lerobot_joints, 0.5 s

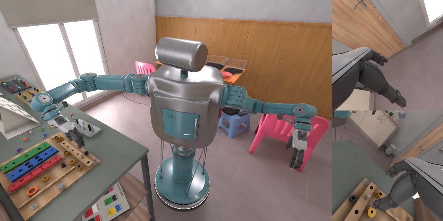R joints 98 84 -81 87 132 -81 -75, 450 -424 135, 3 12 -99, 24 96 13, 77, tips 16 2 124, 23 93 126, 7 95 125. L joints -42 19 88 124 90 -88 -37, 145 540 51, 0 0 -100, -100 0 0, 96, tips 15 12 123, 21 -106 124, 4 -106 125. Torso joints 218. Base. Camera 832 165 676, -78 -28 -56, -33 94 -1
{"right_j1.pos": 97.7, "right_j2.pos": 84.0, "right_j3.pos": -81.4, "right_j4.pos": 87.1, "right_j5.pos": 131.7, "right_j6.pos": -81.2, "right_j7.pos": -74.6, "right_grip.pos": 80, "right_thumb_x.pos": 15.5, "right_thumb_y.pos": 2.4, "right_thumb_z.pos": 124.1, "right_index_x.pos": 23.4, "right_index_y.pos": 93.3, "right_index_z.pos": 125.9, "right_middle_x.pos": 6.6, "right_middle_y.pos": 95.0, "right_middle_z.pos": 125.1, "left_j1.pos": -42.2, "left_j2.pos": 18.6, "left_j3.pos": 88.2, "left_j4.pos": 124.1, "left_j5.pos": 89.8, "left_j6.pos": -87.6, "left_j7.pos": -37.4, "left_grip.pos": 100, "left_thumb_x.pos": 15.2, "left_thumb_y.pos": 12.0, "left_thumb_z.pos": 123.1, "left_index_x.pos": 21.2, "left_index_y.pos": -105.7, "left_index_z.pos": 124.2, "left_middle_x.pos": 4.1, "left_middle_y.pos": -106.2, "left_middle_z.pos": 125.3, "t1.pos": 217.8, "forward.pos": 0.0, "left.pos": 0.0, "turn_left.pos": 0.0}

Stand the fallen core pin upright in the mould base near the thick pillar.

{"right_j1.pos": 91.2, "right_j2.pos": 81.4, "right_j3.pos": -83.7, "right_j4.pos": 83.7, "right_j5.pos": 133.1, "right_j6.pos": -79.0, "right_j7.pos": -85.2, "right_grip.pos": 38, "right_thumb_x.pos": 15.5, "right_thumb_y.pos": 24.2, "right_thumb_z.pos": 124.2, "right_index_x.pos": 23.4, "right_index_y.pos": 73.9, "right_index_z.pos": 125.5, "right_middle_x.pos": 6.6, "right_middle_y.pos": 71.5, "right_middle_z.pos": 125.2, "left_j1.pos": -42.2, "left_j2.pos": 18.6, "left_j3.pos": 88.3, "left_j4.pos": 124.0, "left_j5.pos": 89.8, "left_j6.pos": -87.6, "left_j7.pos": -37.4, "left_grip.pos": 100, "left_thumb_x.pos": 15.2, "left_thumb_y.pos": 12.0, "left_thumb_z.pos": 123.1, "left_index_x.pos": 21.2, "left_index_y.pos": -105.7, "left_index_z.pos": 124.2, "left_middle_x.pos": 4.1, "left_middle_y.pos": -106.2, "left_middle_z.pos": 125.3, "t1.pos": 217.8, "forward.pos": 0.0, "left.pos": 0.0, "turn_left.pos": 0.0}
